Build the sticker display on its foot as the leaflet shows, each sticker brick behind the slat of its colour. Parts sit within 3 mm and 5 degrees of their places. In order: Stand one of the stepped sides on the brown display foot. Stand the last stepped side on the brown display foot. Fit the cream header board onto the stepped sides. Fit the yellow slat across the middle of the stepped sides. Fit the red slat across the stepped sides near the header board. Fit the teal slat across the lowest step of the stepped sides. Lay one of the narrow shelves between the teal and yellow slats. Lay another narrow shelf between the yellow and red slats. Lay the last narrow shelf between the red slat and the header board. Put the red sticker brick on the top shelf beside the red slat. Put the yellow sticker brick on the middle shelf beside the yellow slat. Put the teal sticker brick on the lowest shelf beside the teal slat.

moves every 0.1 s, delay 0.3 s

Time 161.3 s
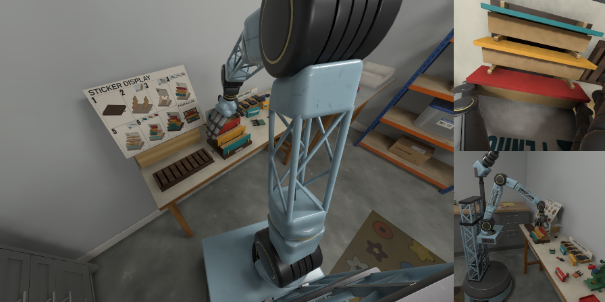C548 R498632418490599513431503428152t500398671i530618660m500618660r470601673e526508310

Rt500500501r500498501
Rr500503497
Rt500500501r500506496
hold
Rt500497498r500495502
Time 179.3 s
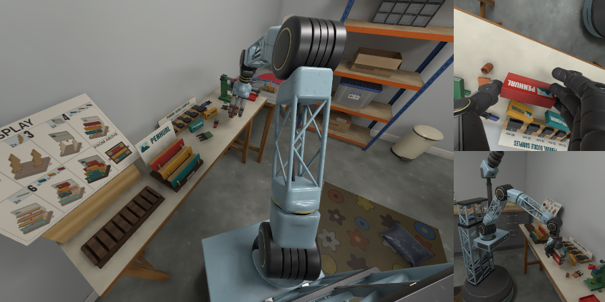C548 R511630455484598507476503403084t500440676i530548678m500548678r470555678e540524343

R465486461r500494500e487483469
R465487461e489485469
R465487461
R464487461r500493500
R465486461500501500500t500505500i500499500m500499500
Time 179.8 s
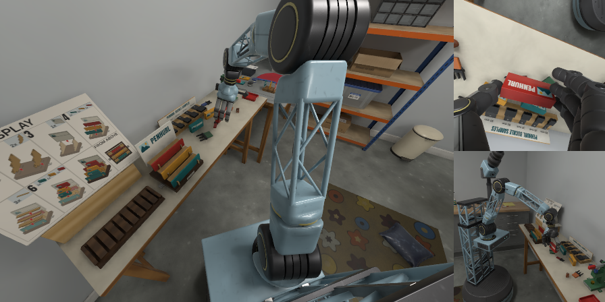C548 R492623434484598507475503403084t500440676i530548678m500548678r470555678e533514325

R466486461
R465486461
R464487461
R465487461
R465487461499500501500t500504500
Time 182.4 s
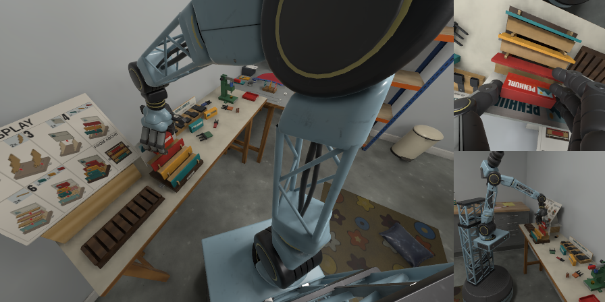C548 R433613369484598507473502404084t500441676i530548678m500548678r470556678e524504293

Ri500499500m500499500r500492500
R499501500500501500500t500505501
R497505500
R497508500t500505500r500493500
R499509500499500500500
R500509499
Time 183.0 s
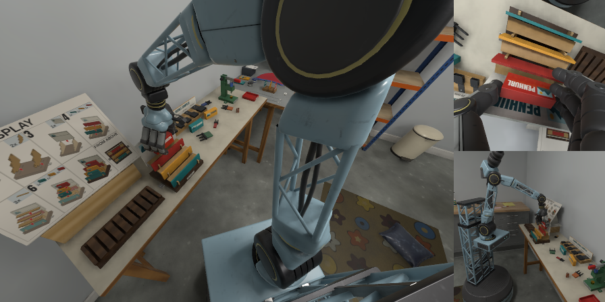C548 R433614369484598507472503404084t500440676i530548678m500548678r470555678e524504293

R500508500
R500506500
R500504500
R500503500t500504500
Rm500501500
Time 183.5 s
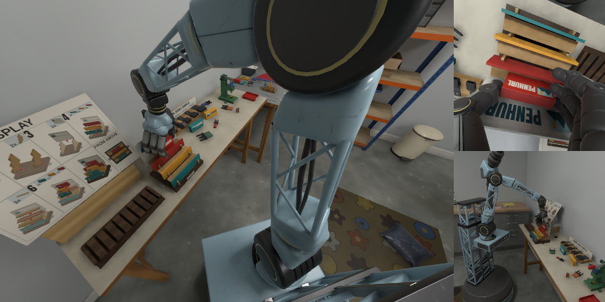C548 R432618369484599506472502404083t500441676i530548678m500547678r470556678e523505296

Ri500501500
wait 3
Ri500499500m500499500
R500500499
Rt500505501
hold
hold
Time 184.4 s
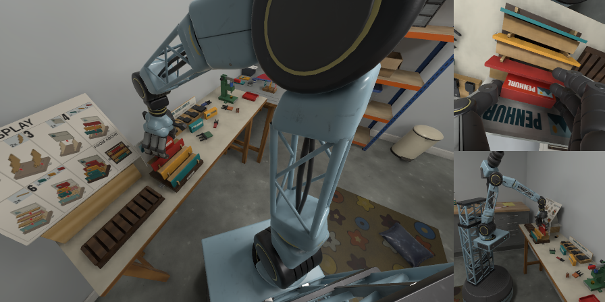C548 R432620369484599507472502404084t500441676i530548678m500548678r470556678e523505296

Rt500502500r500496500
Rt500500499r500499500
Rt500499500i500501500m500501500r500501500
Rt500499500
Rt500499500i500502500m500502500r500501500
Rt500499500i500503500m500503500r500502500
Rt500495500i500506500m500506500r500505500
Rt500492500i500512500m500512500r500508500
Rt500491500i500515500m500515500r500509500
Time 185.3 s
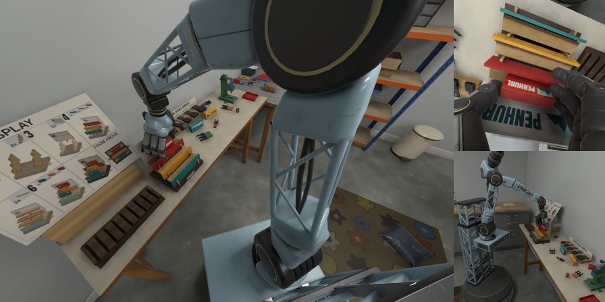C548 R432620369484599506472502404087t500439676i530549678m500549678r470557678e523505296

Rt500495500
Rt500498500r500502500
Rt500501500
hold
hold
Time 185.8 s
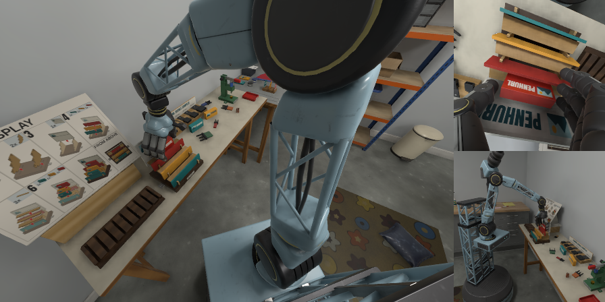C548 R432620369484599506472502404110t500431676i530564678m500564678r470567678e523505296

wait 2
R500484500t500499500i500502500m500502500r500501500
R501468501
R506460506500501499500
R512464514
R519478523500502499500
R525492527500503499500
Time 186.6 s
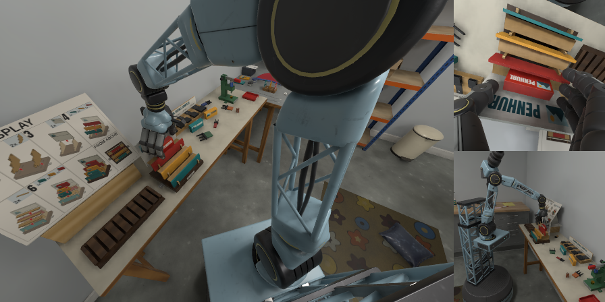C548 R432611369484599507472502404112t500432676i530566678m500566678r470567679e525504292

R523503527
R520508525499502499500
R522511531499503499500
R527514541500504499500
R526516548500504499500
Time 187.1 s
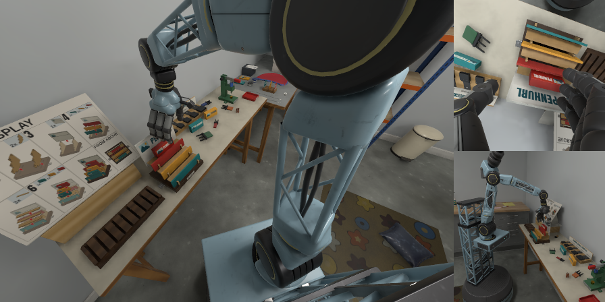C548 R443603381486599507468502405112t500431676i530567678m500567678r470567679e526504295

R521516551500504499500
R518516553500504499500
R517516553500504499500
R516515553500504499500
R515516554500504499500
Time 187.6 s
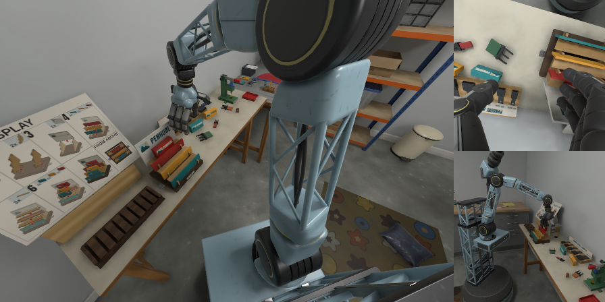C548 R456611405488599506462501408112t500431676i530567678m500567678r470567679e525509312

R515516554501504499500
R515515553501504499500
R515515553500504499500
R515516554500504499500
R515516554501504499500e492530539
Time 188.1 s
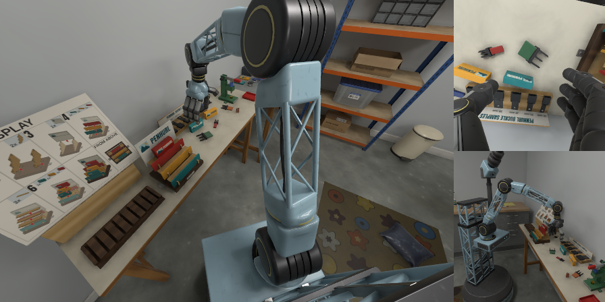C548 R465620434491599506455501411112t500431676i530567678m500567678r470567679e522520335

R515515552501504499500
R513514548500503499500
R513513543500503499500
R508512528
R504510514
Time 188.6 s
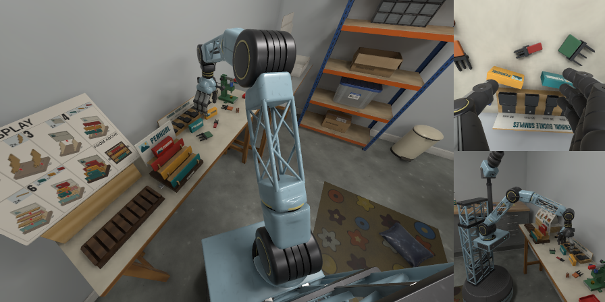C548 R473628463493600505449501414112t500431676i530567678m500567678r470567679e519538357

R501506505
R500502501501501500500
hold
hold
hold
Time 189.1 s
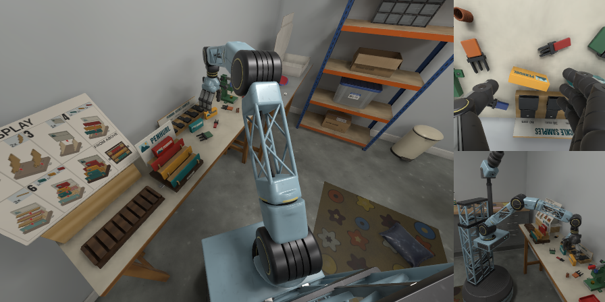C548 R476633474494600505447501415112t500431676i530567678m500567678r470567679e518545364

hold
R499510501500499500500
R499521502499498500500
R499526502
R499523501
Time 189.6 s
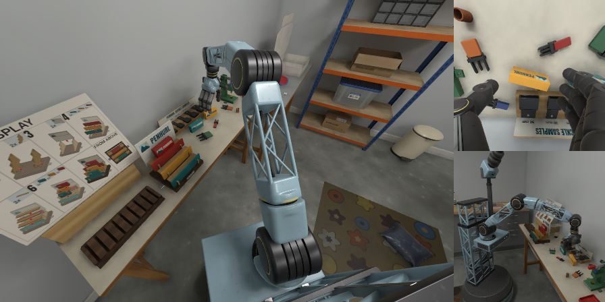C548 R476634474494600505447501415112t500431676i530567678m500567678r470567679e518545364

R499520500
R500518500
R500510499
R500502499
hold
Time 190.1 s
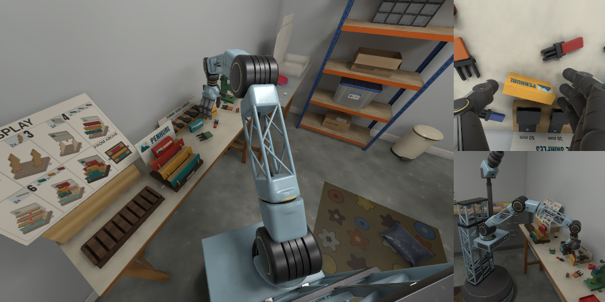C548 R476647475494600504448500415112t500431676i530567678m500567678r470567679e518549367

hold
Rt500502500i500499500m500499500r500499500
Rt500506500i500496500m500496500r500496500
Rt500509500i500492500m500492500r500493500
Rt500510500i500490500m500490500r500490500
Rt500508500i500490500m500490500r500489500
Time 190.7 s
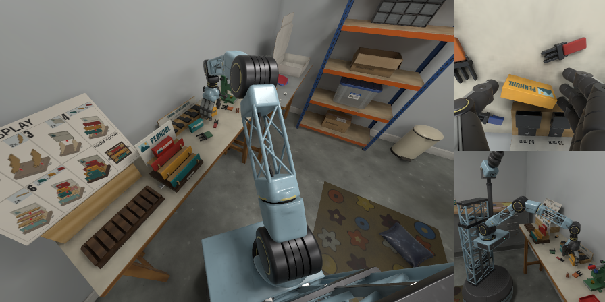C548 R475647475494600504448500415109t500433676i530566678m500566678r470566678e518549367

Rt500506500i500496500m500495500r500496500
Rt500494500i500501500m500501500r500501500
Rt500496500i500501500m500501500r500499500
Rt500501500i500498500m500499500r500497500
Rt500508500i500494500m500494500r500493500
Ri500493500m500494500
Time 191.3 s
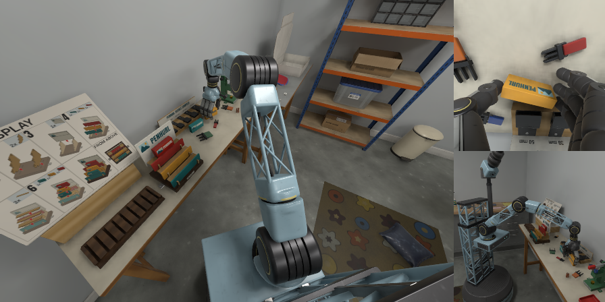C548 R475647475494600504448501415093t500439676i530556678m500556678r470558678e518549367

Rt500507500i500494500m500494500r500493500
Rt500507500i500496500m500496500r500492500
Ri500497500m500496500r500491500
Rt500507500i500497500
Rt500507500m500497500r500490500
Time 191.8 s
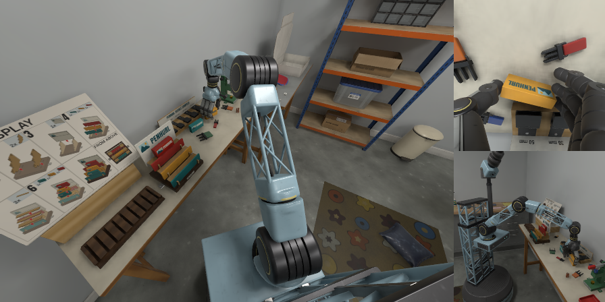C548 R475647475494600504448500415085t500441676i530549678m500550678r470557678e518549367

hold
R500497500t500505500m500500499r500491500
R500484500t500504500i500501500m500501500r500492500
R500468498t500503500m500502500r500493500
R498456491500499500500t500502500i500502500m500502500
R497454481
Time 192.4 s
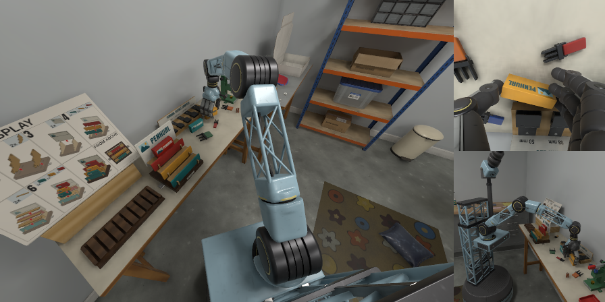C548 R475645475494600504448500415081t500442676i530547678m500546678r470557678e518548366

R494461467500498500500t500503500
R492472454500497500500t500505500i500499500m500499500r500492500
R491481447500496500500t500506500e502462458
R491487444499496500500t500507500r500491500
R491489444499497500500
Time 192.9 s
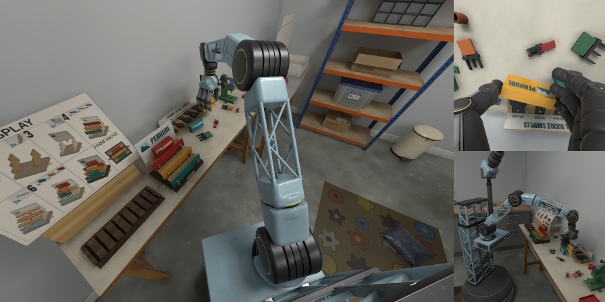C548 R473624461493600505451501413084t500441676i530548678m500548678r470556678e520534353

R491490444499497500500t500506500r500492500
R490489444499496500500t500505500
R490489444500496500500t500504500
R491489444500496500500r500493500
R490489444499496500500i500501500
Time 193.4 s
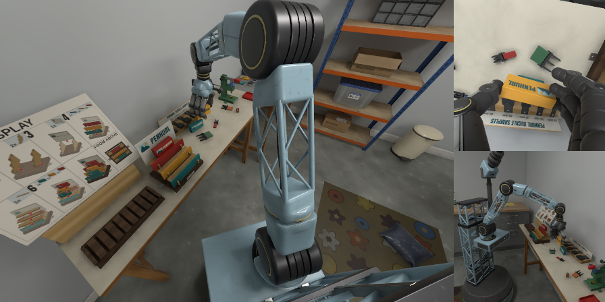C548 R468618430493600505457501410082t500442676i530547678m500547678r470556678e523517329

R490489445499497500500
R490490445499497500500
R488489444499496500500
R485489446499496500500
R479489448499496501500r500492500
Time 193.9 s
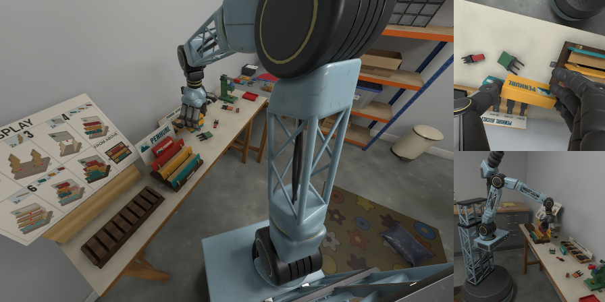C548 R462613400492600505463502407082t500442676i530548678m500547678r470556678e526506305

R474489450499496501500
R471493454499496500500
R471499459499497500500
R478513469499498500500
R486524480
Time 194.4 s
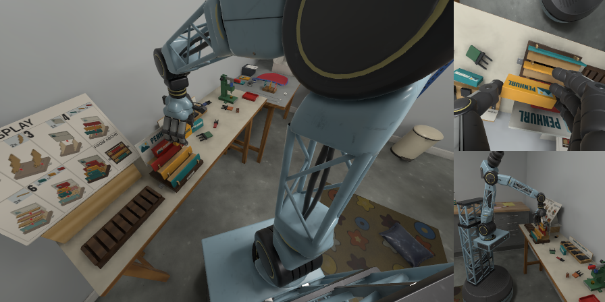C548 R450608372491600505470502405082t500441676i530548678m500547678r470556678e529503288

R493528491499499501500
R498524497
R500513499
hold
hold
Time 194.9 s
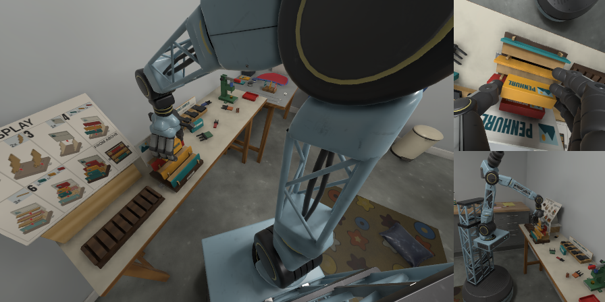C548 R443619362491600504472501404082t500441676i530548678m500547678r470556678e527503289

hold
R501500501
hold
hold
R501500501
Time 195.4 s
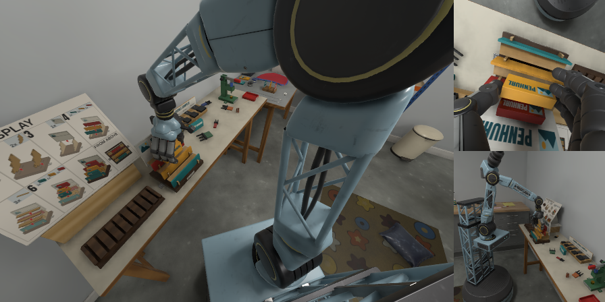C548 R443620362491600504472501404082t500441676i530548678m500547678r470556678e527503289

hold
hold
hold
R498502500500500499500
R497506499499500498500
R498509499
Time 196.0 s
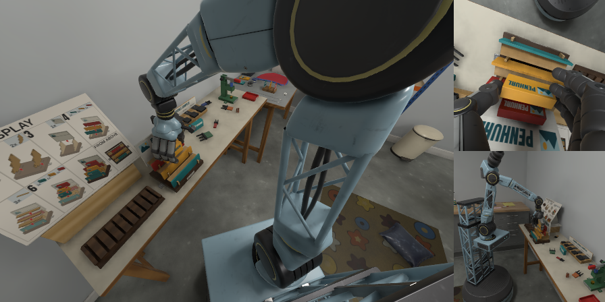C548 R443620363491600504472501404082t500441676i530548678m500547678r470556678e527503290

R500509500
R501508500
R500507500
R500506500
R501504500
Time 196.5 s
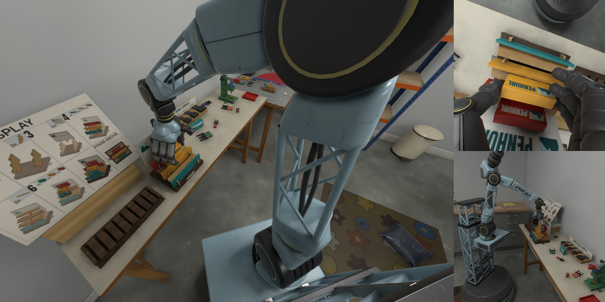C548 R442624362493600503472500404082t500441676i530548678m500547678r470556678e525504293

hold
hold
hold
hold
hold
R499499500
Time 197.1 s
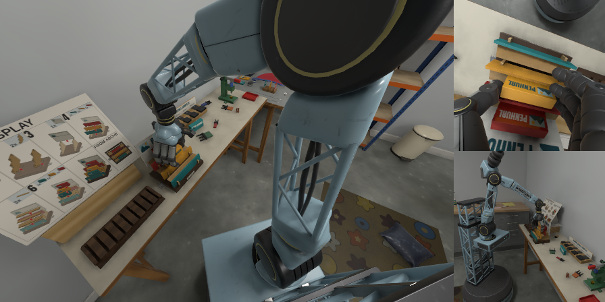C548 R442626362493600503472500404082t500441676i530548678m500547678r470556678e524504293

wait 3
Rt500502500r500496500
Rt500501500r500499500
Rt500499500m500501500r500501500
Ri500501500
Rt500499500i500502500m500502500r500501500
Rt500498500i500503500m500502500r500501500
Rt500494500i500506500m500506500r500505500
Rt500491500i500512500m500512500r500508500
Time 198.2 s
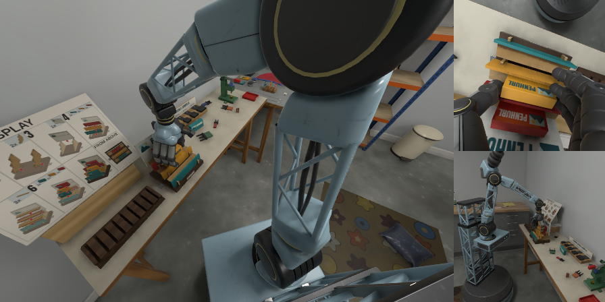C548 R442626362493600503472500404084t500440676i530548678m500548678r470558678e524504294

Rt500490500i500516500m500517500r500510500
Rt500494500m500513500r500506500
Rt500498500
Rt500501500r500499500
hold
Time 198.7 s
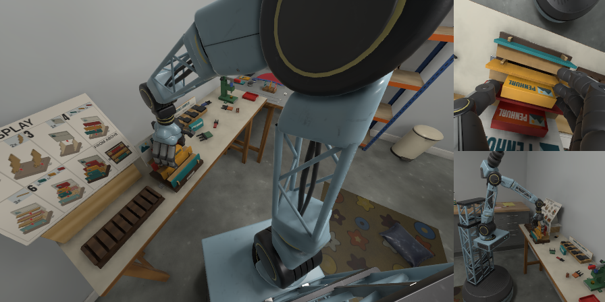C548 R442626362493600503472500404107t500431676i530562679m500562678r470567679e524504293

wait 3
R500485500t500499500m500501500
R501470501
R506466506
R511472513
R514485517500501499500
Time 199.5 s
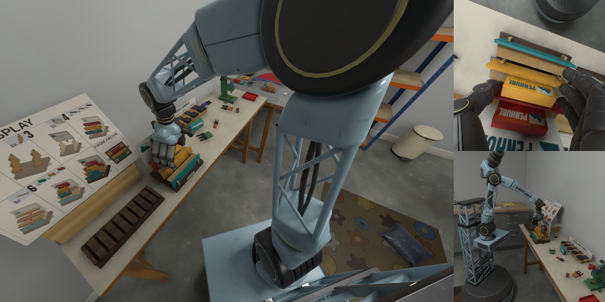C548 R442622362492600503472500404111t500432676i530566678m500566678r470567679e526503291

R516496520500502499500
R518504527500502500500
R520507534500502500500
R519508542500503500500
R515510549501503500500
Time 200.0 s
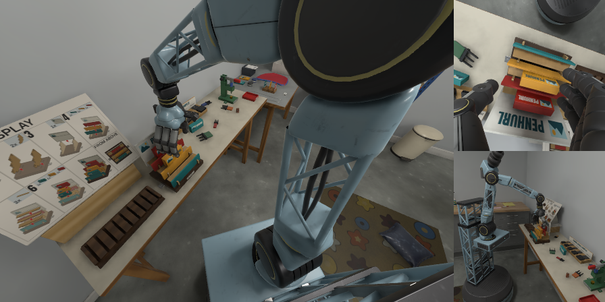C548 R449612371493600503470501405112t500431676i530566678m500567678r470567679e528503291

R512510554501503500500
R510510554501503500500
R508510555501504500500
R506510555501503500500
R501509554501503500500
